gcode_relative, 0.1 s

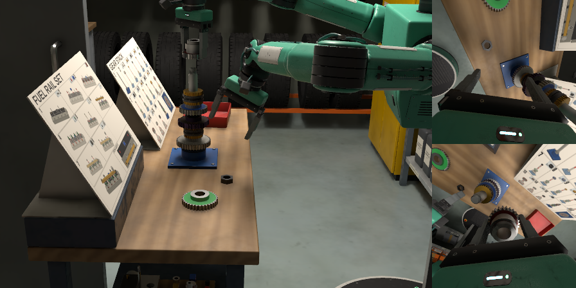R 709 18 1185, -1 0 -100, 75 -66 -1, 66. L 590 182 1025, 38 -7 -92, 87 -31 38, 104. Camera 492 1648 1540, 9 -93 -36, -100 -10 1

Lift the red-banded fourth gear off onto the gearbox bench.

T1 G91 G1 X0.9 Y-13.9 Z-16.0 A0.0 B0.0 C0.0 S55.4
T2 G91 G1 X1.8 Y-5.7 Z8.0 A3.1 B-2.3 C-7.0 S104.2
